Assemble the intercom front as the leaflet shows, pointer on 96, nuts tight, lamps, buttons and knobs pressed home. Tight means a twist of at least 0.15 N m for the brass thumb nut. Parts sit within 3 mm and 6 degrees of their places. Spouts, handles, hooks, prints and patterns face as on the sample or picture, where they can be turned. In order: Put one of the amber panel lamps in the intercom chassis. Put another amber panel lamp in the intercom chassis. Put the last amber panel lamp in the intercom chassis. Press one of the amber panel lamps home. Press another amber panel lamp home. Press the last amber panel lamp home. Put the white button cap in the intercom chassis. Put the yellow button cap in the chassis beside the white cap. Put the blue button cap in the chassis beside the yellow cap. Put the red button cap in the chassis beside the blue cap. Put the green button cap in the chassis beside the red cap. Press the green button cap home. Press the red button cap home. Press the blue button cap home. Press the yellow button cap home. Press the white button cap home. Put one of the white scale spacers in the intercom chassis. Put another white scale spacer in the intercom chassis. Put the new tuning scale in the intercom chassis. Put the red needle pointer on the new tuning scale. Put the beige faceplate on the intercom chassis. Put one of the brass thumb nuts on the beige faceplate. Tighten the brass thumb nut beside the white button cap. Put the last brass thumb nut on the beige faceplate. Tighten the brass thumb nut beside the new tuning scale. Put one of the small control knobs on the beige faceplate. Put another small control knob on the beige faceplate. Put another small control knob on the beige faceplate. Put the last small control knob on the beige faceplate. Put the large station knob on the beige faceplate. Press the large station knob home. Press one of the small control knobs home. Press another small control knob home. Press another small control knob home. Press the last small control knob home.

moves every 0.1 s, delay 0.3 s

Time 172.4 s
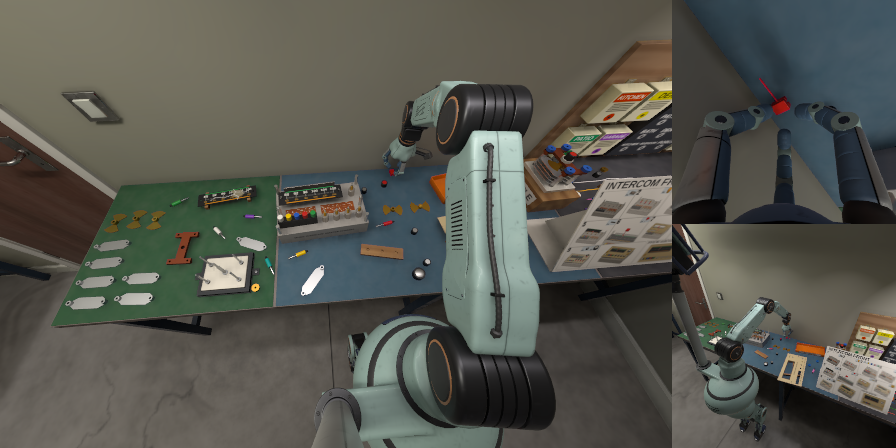C559 R561660416498599515419507442030t500477646i520511646m480512647e558552333 E495560

R500510501500500500500
R500506501
R500504500
hold
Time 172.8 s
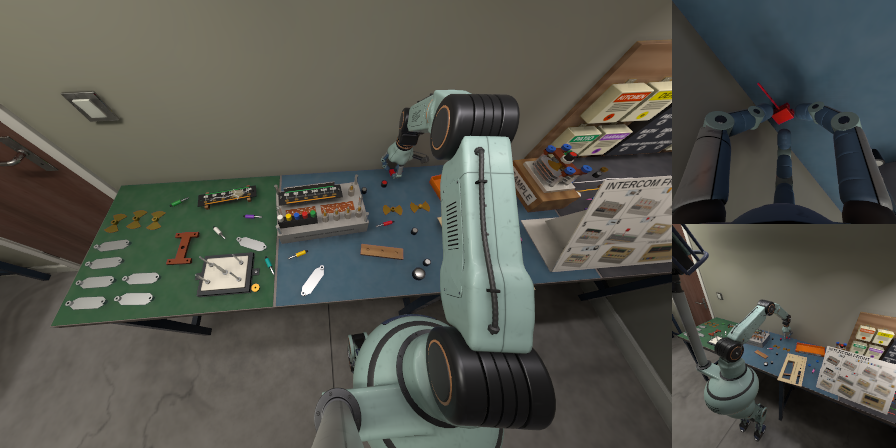C559 R561666417499599516418508444030t500477646i520511646m480512647e558557335 E495560

hold
R500500500
hold
Rt500504500i497498500m504497500
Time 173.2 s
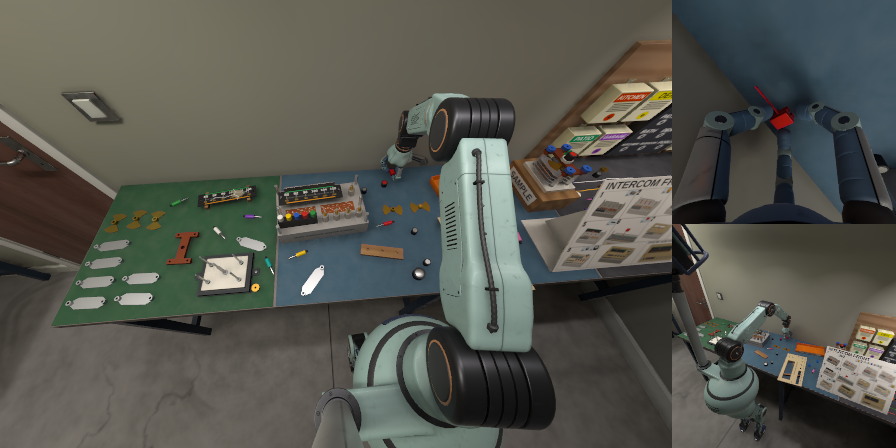C559 R561668417499599515418508444030t500477646i520511646m480512647e558558336 E495560

R500501500
Rt500504500i496498500m504497500
Rt500504500i496498500m504497500
Rt500504500m504497500
R500498500t500499500i496498500m501500500
R500496500t500502499i498499499m503498498
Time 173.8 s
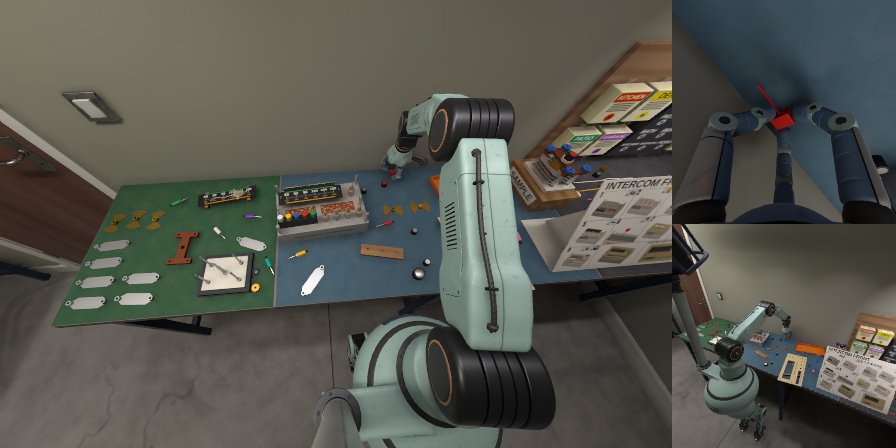C559 R561668417499599515418508444022t500481646i517510646m484509647e558558336 E495560

R499491499500501500500t500505498i494496497m508496496
R496484498500503500500t500509496i492495495m510494494
R488475496500506500500t500506497i494496496m508495496
R480467493499510500500i494497497m506495497
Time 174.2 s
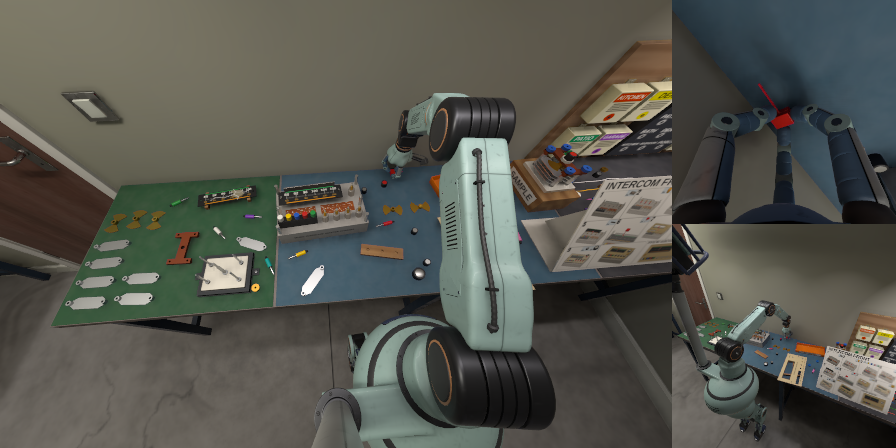C559 R561667417499599515418508444019t500481647i515509647m485509647e558558335 E495560

R471460489498515500500
R463456485498519500500t500506497i494496497m507495496
R457455483498522500500t500507498i493495497m508494496
R454457482498524500500t500508497i492495496m509493495
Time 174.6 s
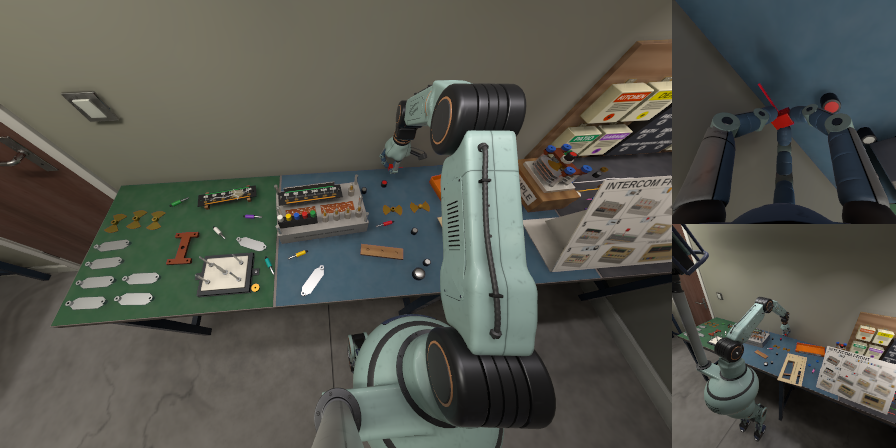C559 R556657415500599515413508452017t500483646i514508646m486508646e555550332 E495560

R451466481497525500500i492495496m510493495
R447475480497527500500t500509496
R443485478498530501500
R440494477498532501500m509493495
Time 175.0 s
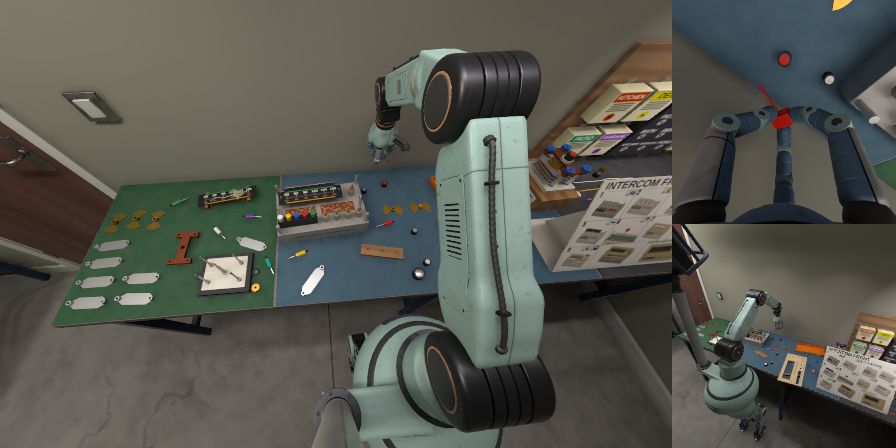C559 R538637408504599512402507482016t500483646i513508646m486508646e545537324 E495560

R438499476498533502500
R438502476498532502500
R438504475498532502500
R442506476499531502500
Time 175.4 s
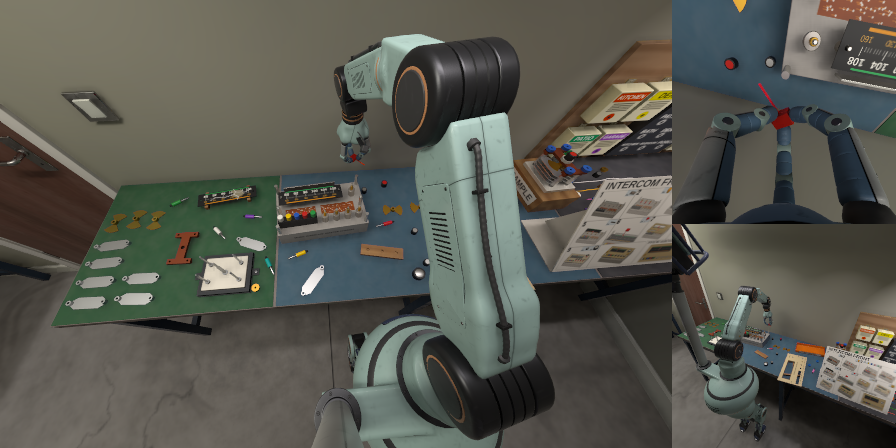C559 R513630398508600506404506526016t500483646i513508646m487508646e533533318 E495560

R451510480499527503500
R462514485499521502500
R476516491500513501500
R487516495500507501500
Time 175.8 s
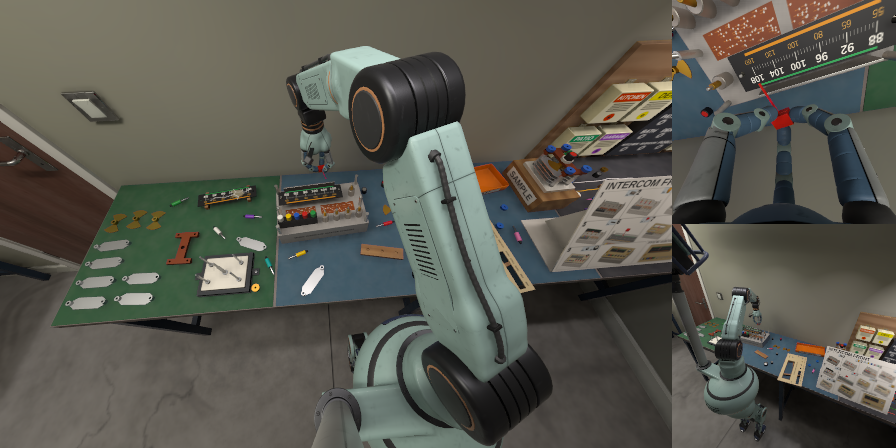C559 R486631387506600501427504568016t500483646i513508646m486508646e520536316 E495560

R496513497
R499509499500501501500
hold
hold
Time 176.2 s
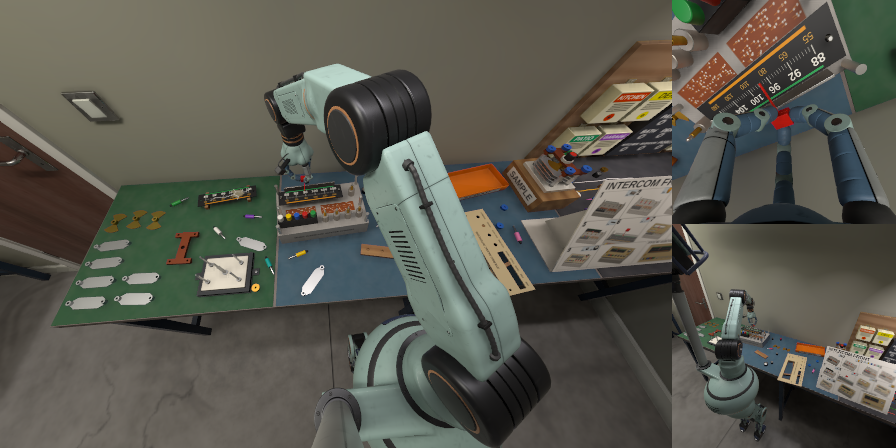C559 R474638382505600499443503582016t500483646i513508646m486508646e514541316 E495560

hold
Ri493494496m508492495
hold
hold
hold
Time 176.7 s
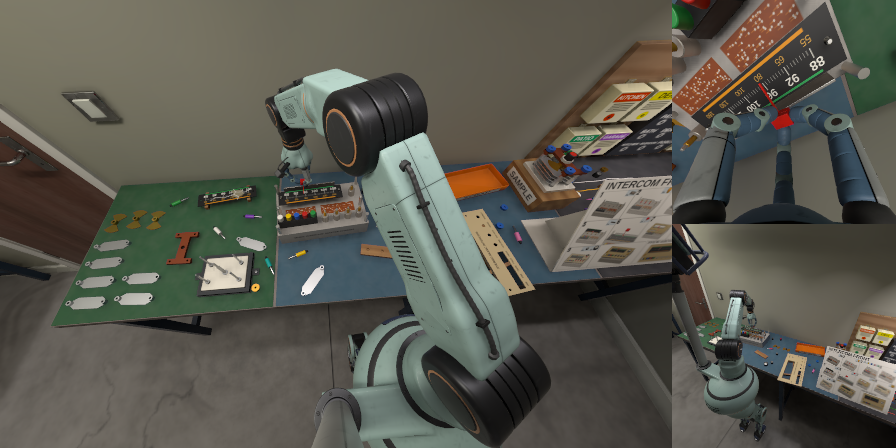C559 R474640382504600499444503583016t500483646i514507646m486508646e514541316 E495560

R500502500500496500500
R500505499500492500500
R499507499501492500500
R499507499501494500500
R500506499
R500504500500499500500
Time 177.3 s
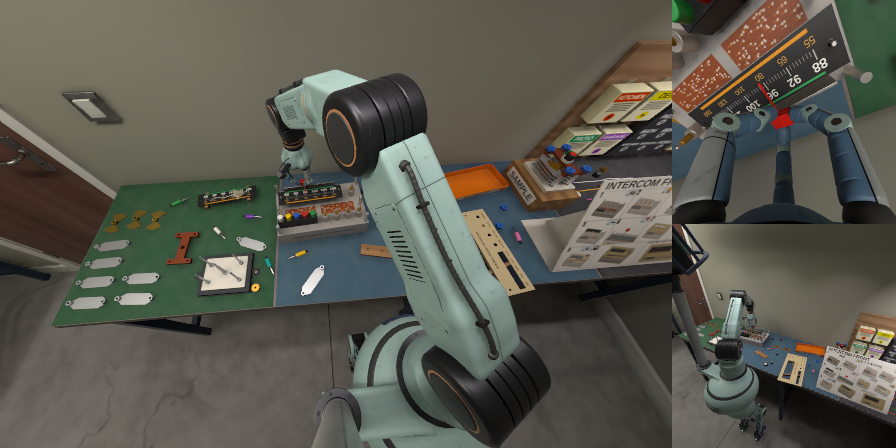C559 R474641382504600499439503579016t500483646i514507646m486507646e514542316 E495560

hold
hold
hold
hold
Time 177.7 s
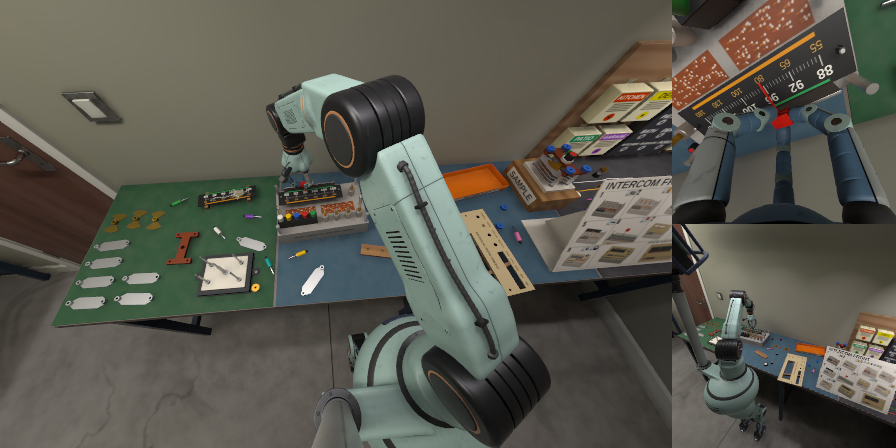C559 R473644382504600500435502576016t500483646i513507645m486507646e513542317 E495560

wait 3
Rt500505498i497498499m504496498
Rt500501500i499500500m501500500
Rt500498500i502501500m498501500
Rt500496500i504502500m497502500
Rt500495499i506504500m494503499
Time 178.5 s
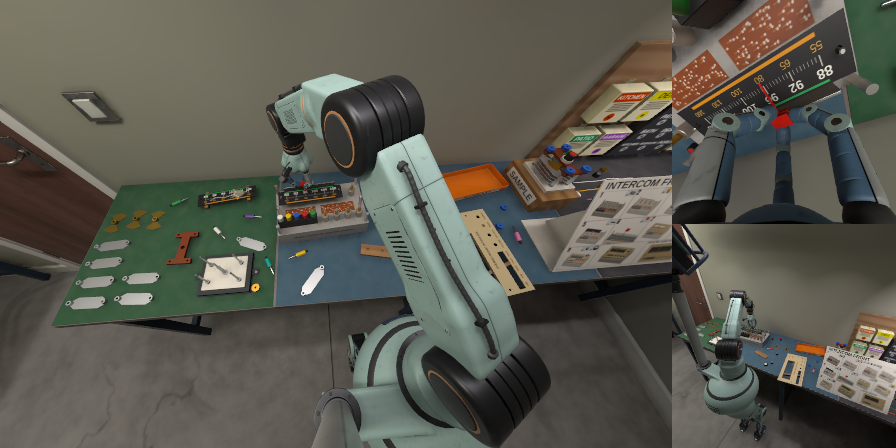C559 R473644382504600500435502576017t500482647i513507645m486507647e513542317 E495560

R500501500t500495500i508505502m495503500
Rt500498500i508505502
Ri508505503
Ri508505503m500501500
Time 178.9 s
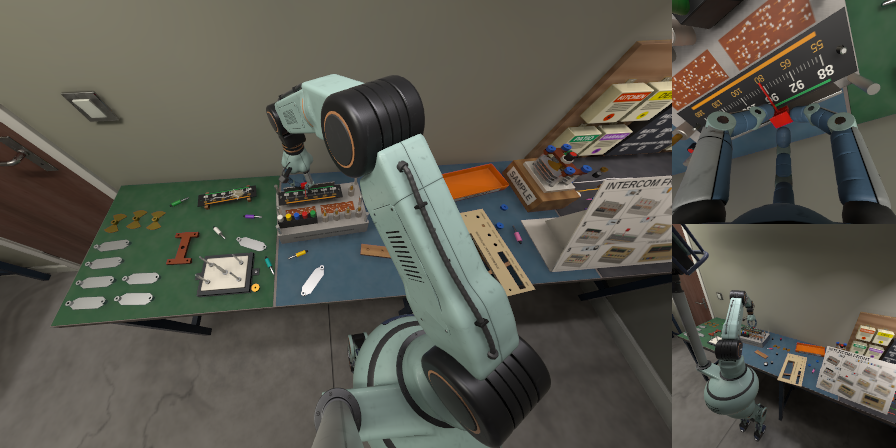C559 R473644382504600500435502576025t500477646i516509644m481510646e513542317 E495560

Ri508505503
Ri508505503
Ri508505504
hold
R499500500
R499497500
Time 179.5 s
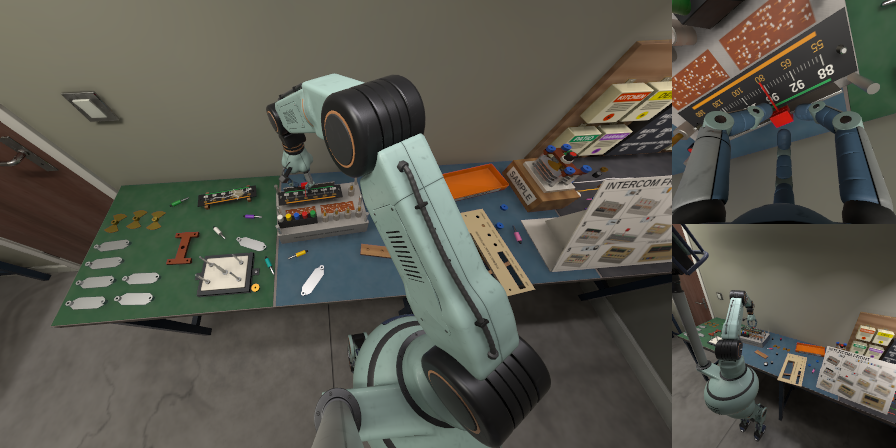C559 R473644382504600500435502576031t500476647i520512645m480512646e513542317 E495560

R500491500i506504503
R502483500500501500500i502502501
R510479498500503501500i496498498
R522478495500506501500i494496498
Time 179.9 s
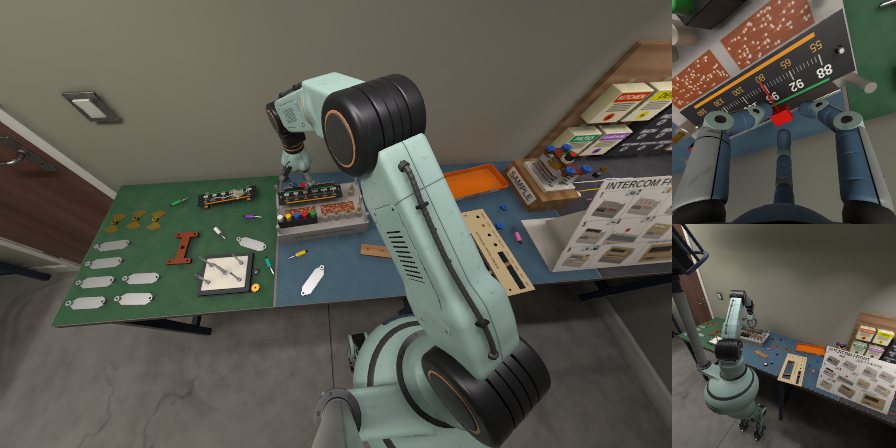C559 R473643382504600500435502576034t500476647i524514648m480512646e513542316 E495560

R537482491500510502500t500488500i506503498m489506500
R551487487500514502500t500476500i518510499m479512500
R560492485500517502500t500467500i528516499m471517500
R565495484500518503500t500466500i531518500m468518500
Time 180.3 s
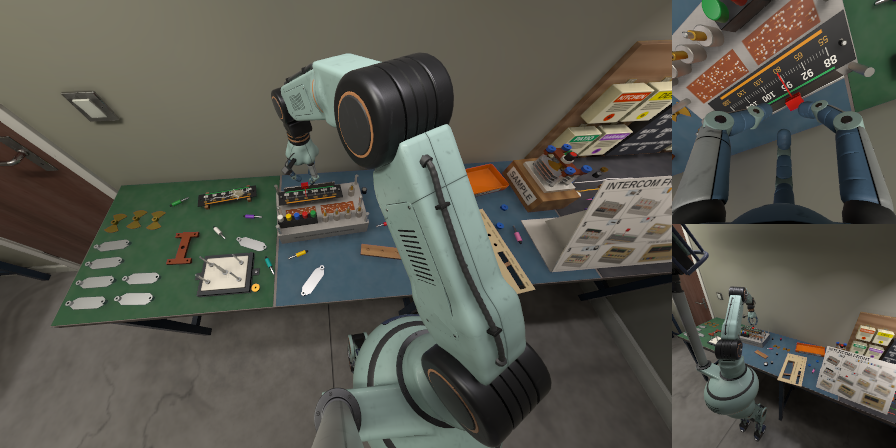C559 R480633380502600500440501580034t500476647i523513647m479512646e518535313 E495560

R567498483500519503500t500476499
R567499483501519502500t500488499i512507499
R566501483501518502500
R566503483501518502500
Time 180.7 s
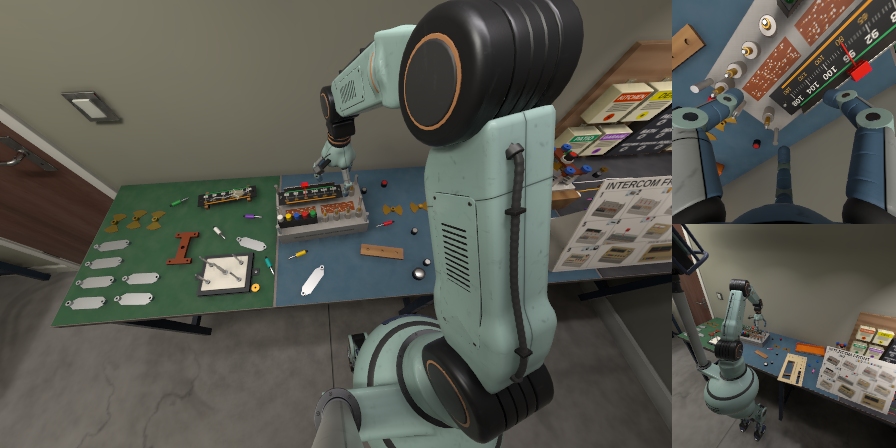C559 R507630374497600501463498593109t500437647i554531648m446531648e533521306 E495560

R566505484501519501500
R566508484501519501500
R566511483501518502500
R565513483502518502500
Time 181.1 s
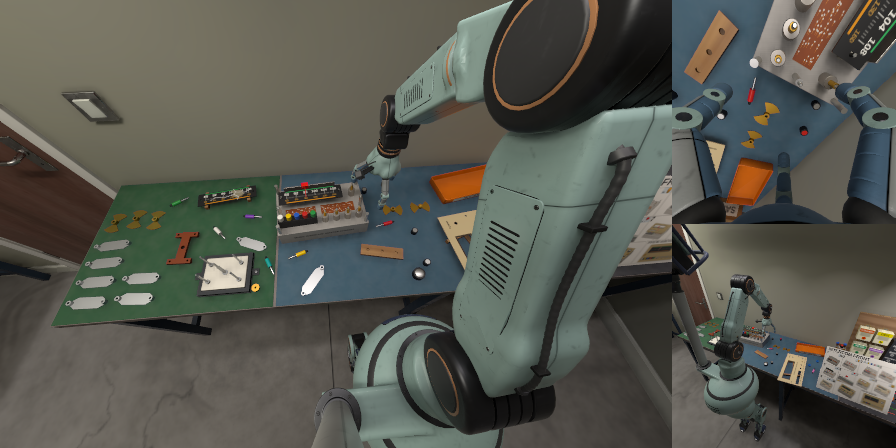C559 R536631366494600504490495599124t500430646i561535647m439535647e547513299 E495560

R565514484502518501500
R564514484502518500500
R564514484502519500500
R565514484502519501500
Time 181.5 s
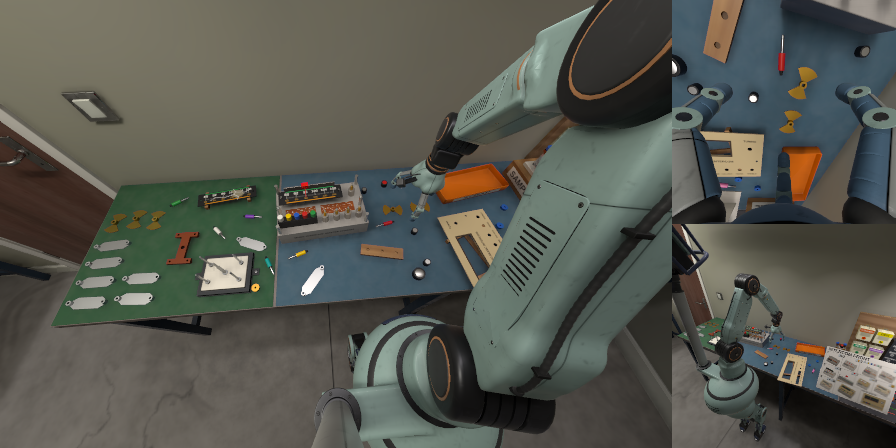C559 R566636359492599509519493598125t500430646i561535647m439535647e559511295 E495560

R566514484503518501500
R565514484503518500500
R564514484502518499500
R561515485502517499500
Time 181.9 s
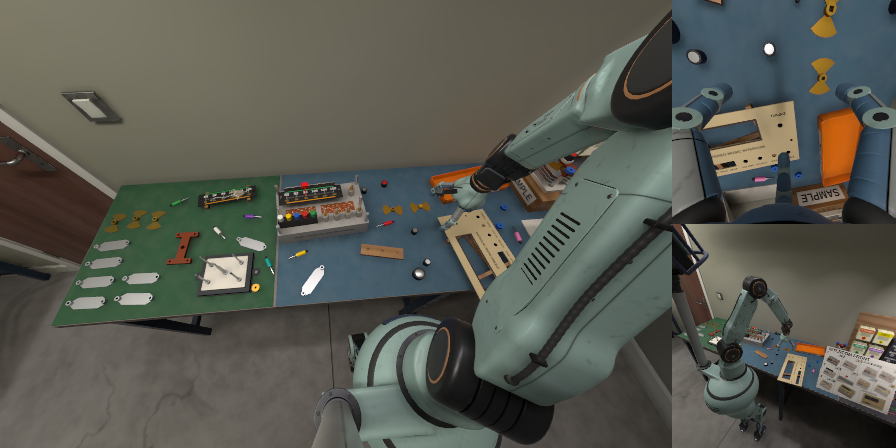C559 R595642352493599515546490588125t500430646i561535647m439535647e572512295 E495560

R552515488502515500500
R540515491502512500500
R526513495501508499500
R512509498
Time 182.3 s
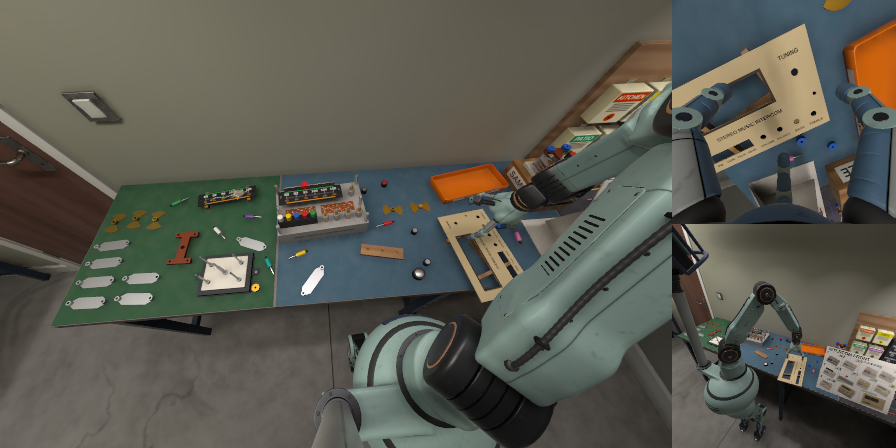C559 R622649345497598520568488573125t500430646i561535647m439535647e586517295 E495560

R503506499500501499500
hold
R500501500
hold
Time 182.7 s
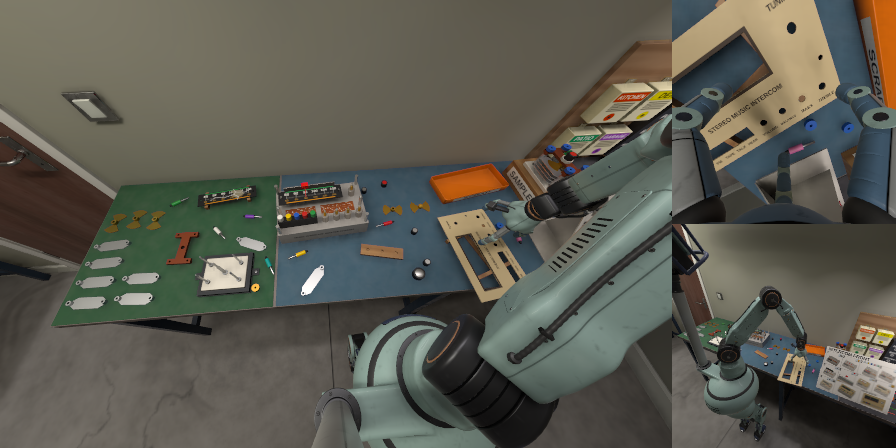C559 R632653343499598521574487565125t500430646i561535647m439535647e595522296 E495560

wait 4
R500504500
R501510500
R502517500
R502521500501500499500
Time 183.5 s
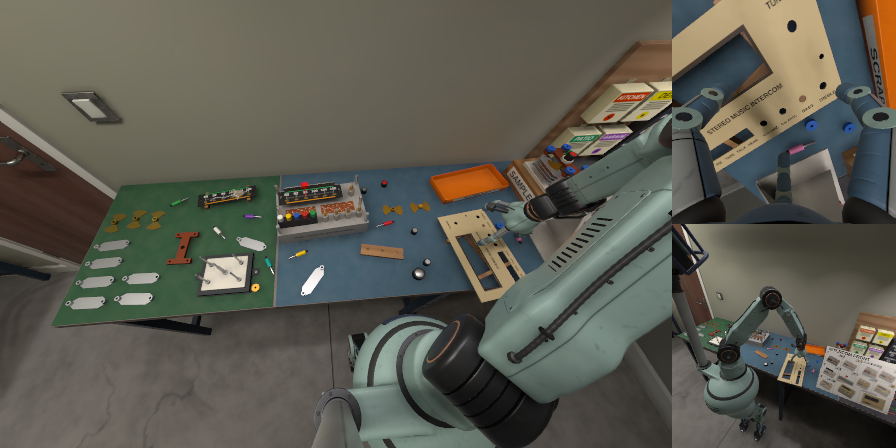C559 R632654342500598521575486565125t500430646i561535647m439535647e595522296 E495560

R501520500
R500516500
R500510500
R500506500
